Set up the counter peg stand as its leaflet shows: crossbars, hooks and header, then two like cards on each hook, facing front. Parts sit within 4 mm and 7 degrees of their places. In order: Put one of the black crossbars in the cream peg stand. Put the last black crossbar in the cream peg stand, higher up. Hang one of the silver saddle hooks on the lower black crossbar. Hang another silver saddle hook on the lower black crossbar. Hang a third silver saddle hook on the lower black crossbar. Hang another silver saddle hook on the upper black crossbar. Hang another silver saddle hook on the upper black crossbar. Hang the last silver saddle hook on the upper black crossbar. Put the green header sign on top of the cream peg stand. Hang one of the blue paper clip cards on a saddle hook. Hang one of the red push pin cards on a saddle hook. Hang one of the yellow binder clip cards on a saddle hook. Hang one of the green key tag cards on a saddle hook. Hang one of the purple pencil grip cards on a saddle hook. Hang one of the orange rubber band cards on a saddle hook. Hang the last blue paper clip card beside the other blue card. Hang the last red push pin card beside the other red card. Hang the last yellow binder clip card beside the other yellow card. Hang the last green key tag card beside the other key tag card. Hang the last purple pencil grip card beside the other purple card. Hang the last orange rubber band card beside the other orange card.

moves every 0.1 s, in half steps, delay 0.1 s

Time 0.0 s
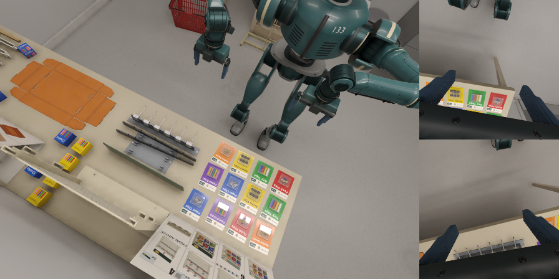C566 R515668395500600500587499450110e510596467 L605671350500600501587500450110e679618337

hold
R500496500 L500496500
R500484500e500482500 L500482500e500482500
R500466500e500464500 L500466500e500464500
R500454500e500456500 L500454500e500456500
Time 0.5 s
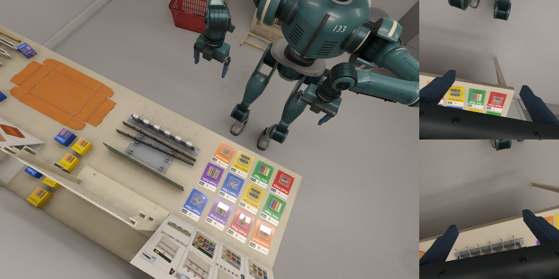C566 R515664395500600500587499450110e510593467 L605667350500600501587500450110e679614337

R500448500e501456502 L500448500e500454500
R500450500e501456502 L500450500e500456500
R500458500e500458500 L500458500e500458500
R500460500e500458500 L500460500e500458500
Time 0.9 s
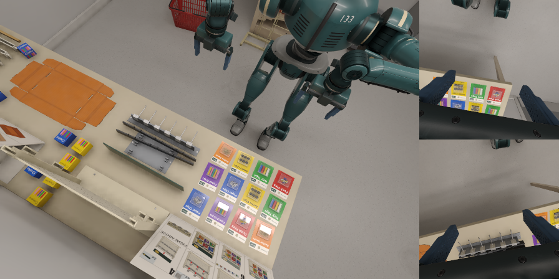C566 R515654395500600500587499450110e510583468 L605656350500600501587500450110e679604337

R500458500e500458500 L500458500e500458500
R500464500e500460500 L500464500e500460500
R500478500e498468497 L500478500e499470498
R500492500
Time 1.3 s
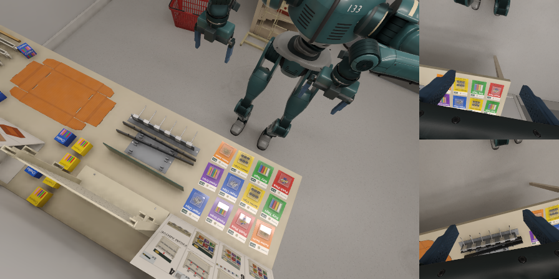C566 R515646395500600500587500450110e510574467 L605649350500600500587500450110e679596337

hold
hold
hold
hold
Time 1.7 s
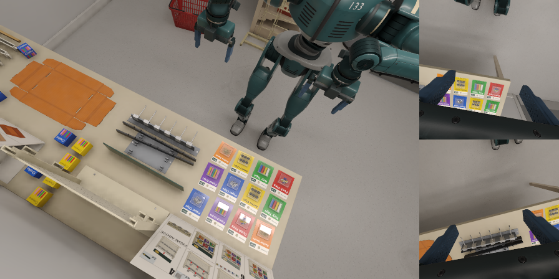C566 R515646395500600500587499450110e510574467 L605649350500600501587500450110e679595337

hold
R500500500 L498500504503500501500
L495502511507498503500
L493502519513496506500
L490502528517494508500e507502500
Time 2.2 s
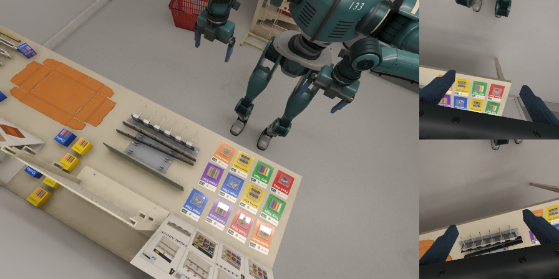C566 R515646395500600500587499450110e510574467 L604649351499600503587502451110e679596337

L484502537524490511500e507500500
L479498545529488512500e509506499
L477492552536486514500e511512498
L472486555542482516500e512516497
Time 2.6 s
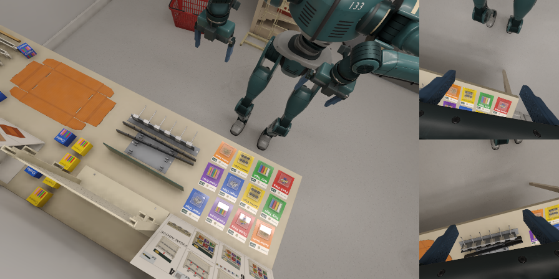C566 R515646395500600500587499450110e510574467 L601649359491598520590516459110e680597337

L468476557547478517500e512518497
L464466558552474516500e515516497
L459456554556468516500e518518498
L453444545562464517500e516518499
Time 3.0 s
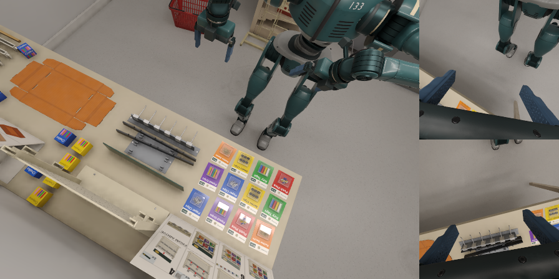C566 R515646395500600500587499450110e510574467 L595644371475583549591537484110e683600336

L450432533566462516500e521522498
L448422516568456512500e519520499
L448418494573452509500e522522500
L448416472577448507500e522526500
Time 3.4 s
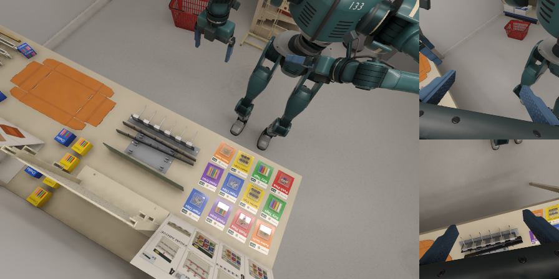C566 R515646395500600500587499450110e510574467 L584629379449549571585542531110e687604336

L448420448579446503500e524524501
L455430425581444499500e526522502
L461444401583442495500e524524503
L471464385585442491500e522522504
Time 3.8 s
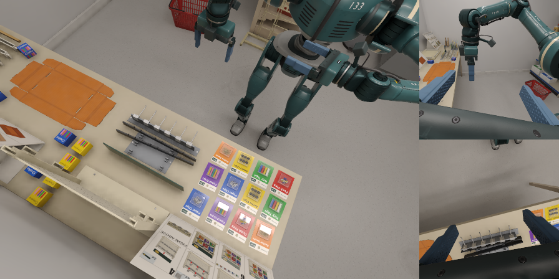C566 R515646395500600500587499450110e510574467 L572611366418505557557502582110e693610336

L482488372587442486500e525524505
L492514366589444482500e525524505
L506540369589446479500e523522506
L519568377587448476500e523526506
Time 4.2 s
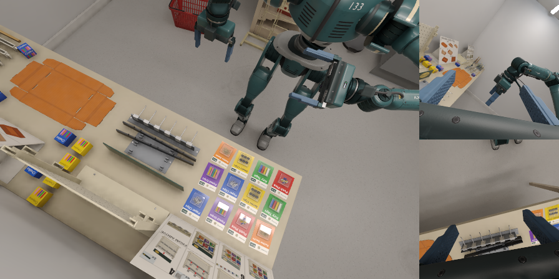C566 R515646395500600500587499450110e510574467 L568610338401492515516440579110e698614337

L529588392588450473500e524520508
L541602410587454471500e523520509
L549612433583458469500e522520507
L556616458582464467500e523518509
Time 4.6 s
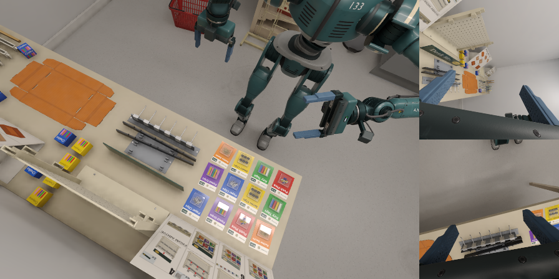C566 R515646395500600500587500450110e510574467 L574627317402513483482407532110e701617339

L560616482580468468500
L562610502577470471500
L562602521572474471500
L559588535569480471500
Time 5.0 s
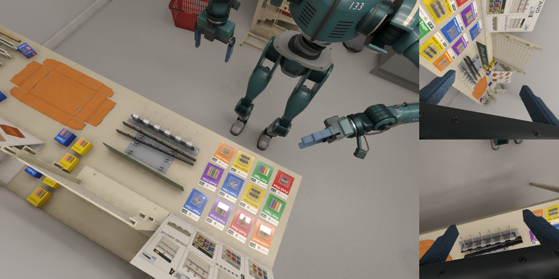C566 R515646395500600500587499450110e510574467 L588655313417552480458418461110e707621341

L557574546563484472500
L552560552558488476500
L548548554555490478500
L543536553549492479500
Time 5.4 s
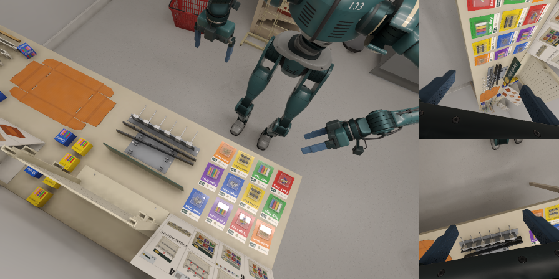C566 R515646395500600500587499450110e510574467 L601670323431573502451455425110e711622343

L536526550544494483500
L533516545536496486500
L527510537531498489500
L521506532525500491500
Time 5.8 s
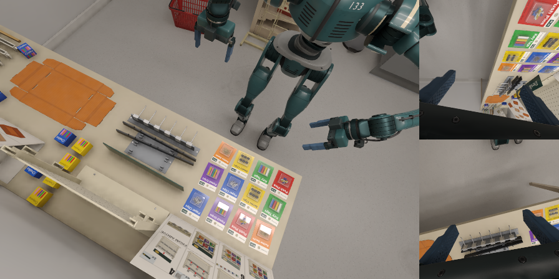C566 R515646395500600500587499450110e510574467 L608675333440577520451484414110e712623344

L514504524517500493500
L508502516511500495500
hold
hold
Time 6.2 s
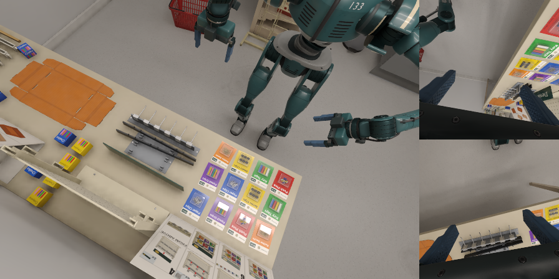C566 R515646395500600500587499450110e510574467 L612676338444577531451500413110e713624344

L500500500
hold
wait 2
R500500500498502497500
R502500499494506494500e499502513
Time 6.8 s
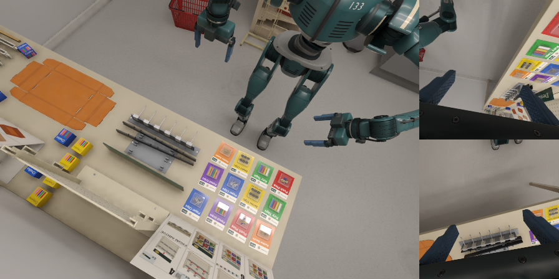C566 R515646395501600499586498450110e510574468 L612676338444577531451500413110e713624344

R502500499489512491500e499502520
R502498499486518486500e498504530
R504496495482522481500e496508537
R504492492477526477500e496514544
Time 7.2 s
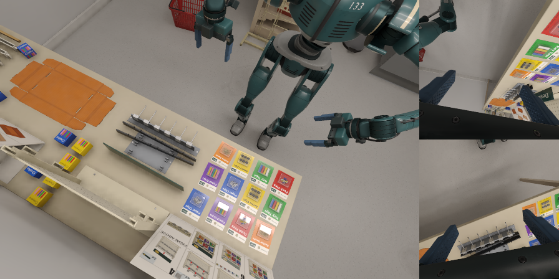C566 R515646394509599490580487442110e510575472 L612676338444577531451500413110e713624344

R504490488471532471500e496518551
R506486484468536466500e494526557
R506480479466540463500e496532558
R501474473462544458500e496540558
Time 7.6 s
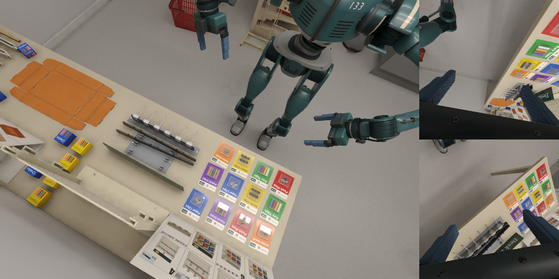C566 R517643391527587460553452430110e508581486 L612676338444577531451500413110e713624344

R496468469460546450500e494548559
R492462467458550444500e493558558
R488458464460552440500e492566549
R482456462460552436500e492574542
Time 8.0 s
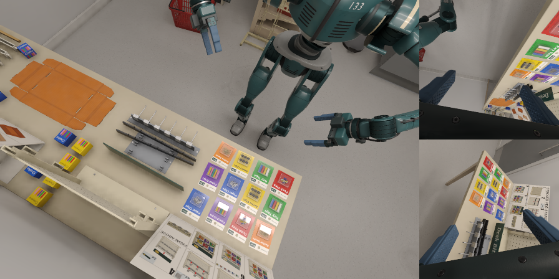C566 R516636384535560428507422438110e508589495 L612676338444577531451500413110e713624344

R476458463462552429500e491582533
R471466464466550424500e489586519
R473478463471548421500e488588503
R478492460479546418500
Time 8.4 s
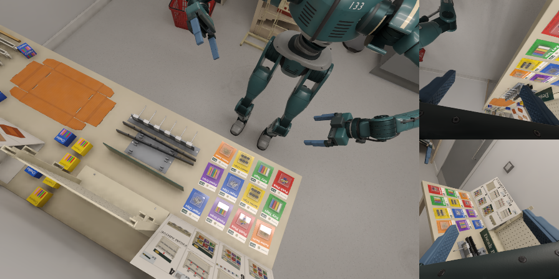C566 R510628376524519405443423470110e505607502 L612676338444577531451500413110e713624344

R488508457485540416500
R503526455495534417500
R523540448504528420500
R544556444514522423500
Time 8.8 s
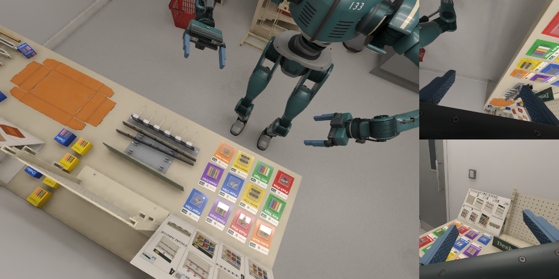C566 R511632364501504400402480499110e502629494 L612676338444577531451500413110e713624344

R556572451521518433500e487548430
R557576460526516449500e488528428
R554574469529514461500e491516429
R552576477533512471500e492506433
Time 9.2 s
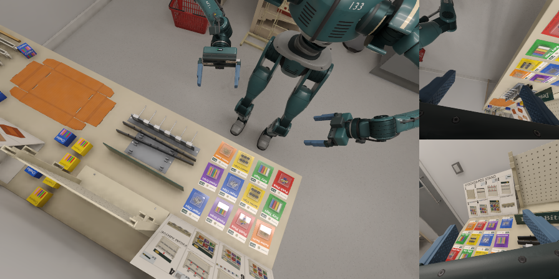C566 R523648355494524403403521511110e499637478 L612676338444577531451500413110e713624344

R549572487534512479500e493496435
R547568495534512487500e496490433
R542562501532512493500e497484437
R533556509529512497500e501478440
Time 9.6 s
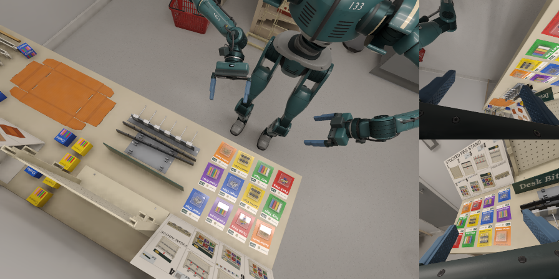C566 R533661353490545411407527524110e498636467 L612676338444577531451500413110e713624344

R524550515530512502500e499476448
R517544518528512506500e501476451
R511536519524512508500e502472456
R504530521521512510500e502470460
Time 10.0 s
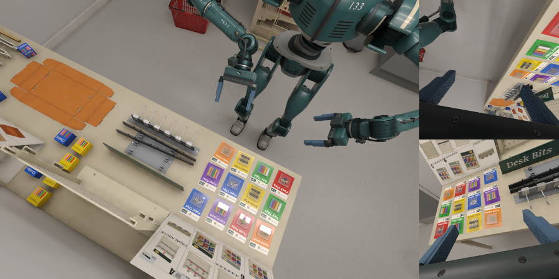C566 R538672356481562424409518538110e498631456 L612676338444577531451500413110e713624344

R497524521518510512500e504474466
R493518519515508512500e504476473
R494512516513508508500e504482478
R494508513510508508500e504486481
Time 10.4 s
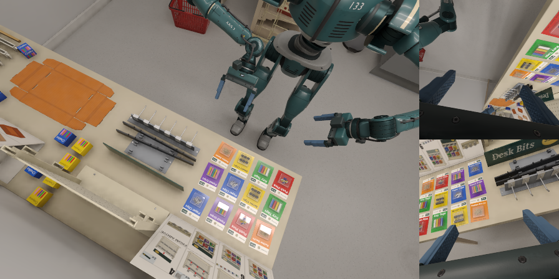C566 R537677360470569434411505546110e499626448 L612676338444577531451500413110e713624344

R495506511506506506500e503486486
R496502505503502505500
hold
hold
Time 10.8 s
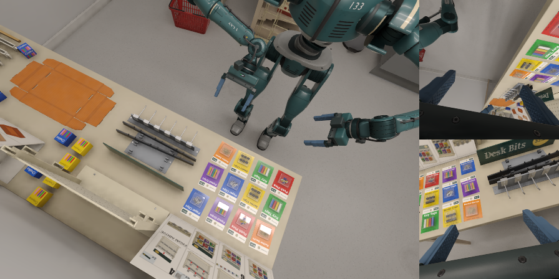C566 R536678362465570438413500549110e499623445 L612676338444577531451500413110e713624344

hold
B502498500
B506494501
R498502501 B511489501
B517483502
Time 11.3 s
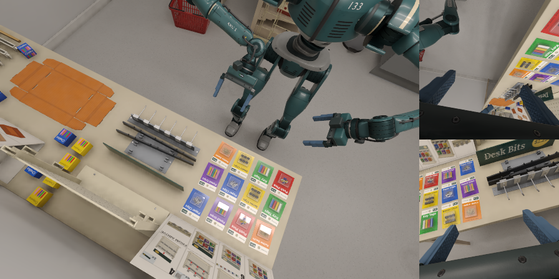C566 R533677361465570438413500549110e496623444 L609676337444577531451500413110e710624344

B522479502
B526475503
B529472503
B531468503
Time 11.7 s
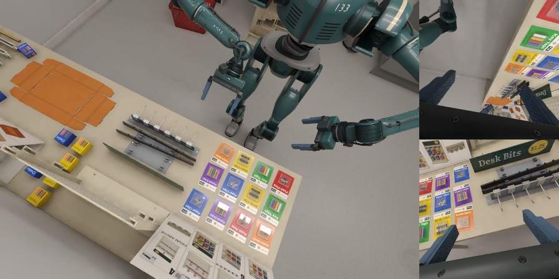C566 R521678357466571438412500548110e486623440 L597676333444577531452500412110e700624341

B534466503
B536465504
B536464504
B536464504
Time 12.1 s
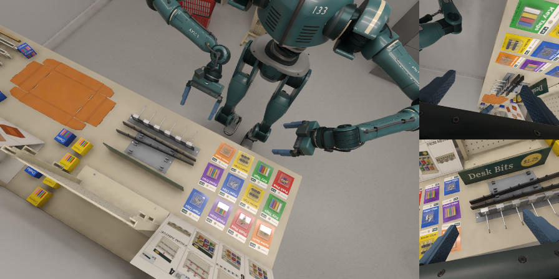C566 R501678350466571438412500547110e466623433 L578676327444577530453500412110e681624336

B536465504
B535466504
B532468503
B529471503
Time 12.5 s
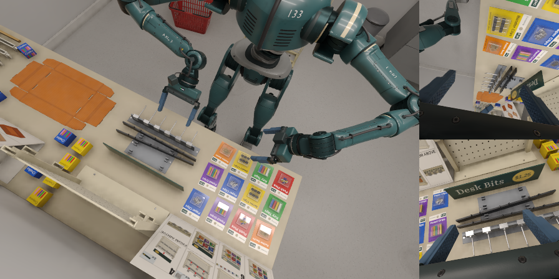C566 R479678341467571437411500546110e440623423 L556676320443577530454500411110e657624329

B526475503
B522478502
B518482502
B513487501
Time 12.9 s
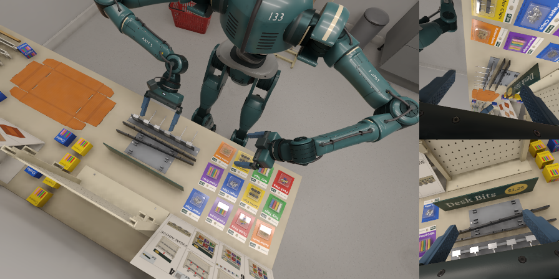C566 R466678336468571437411500545110e427623418 L543676315443577529454500411110e644624325

B508493501
hold
hold
hold
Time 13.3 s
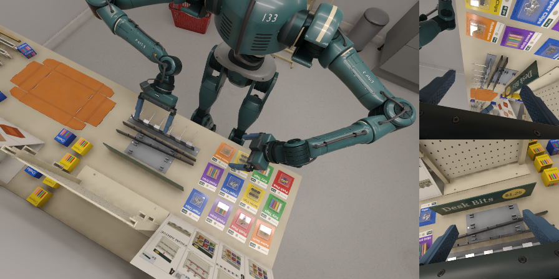C566 R464678335468571437411500545110e424623416 L541676314443577529454500411110e642624325

hold
hold
hold
R500502500500500500489
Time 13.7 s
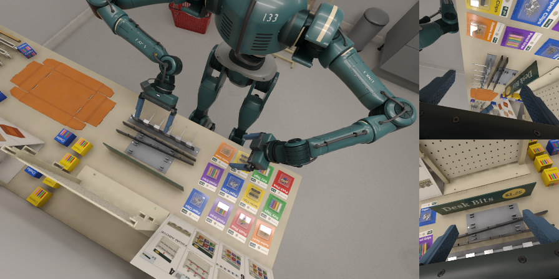C566 R464678335468571437411500545110e424623416 L541676314443577529454500411110e642624325

R499518496500498500500
R498536489500498500473
R496556486500496500500
R496570483500494500470
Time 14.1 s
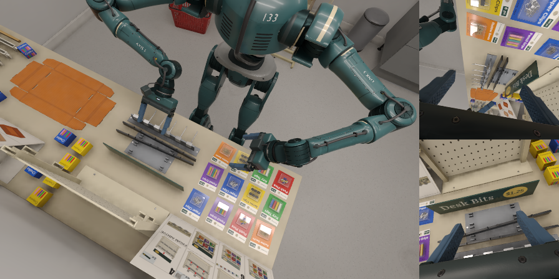C566 R464683334468570436410500544086e425625416 L541676314443577529455500411110e642624325

R495574482500494500500
R495572482500494500478
R496560483
R498546489500496500500
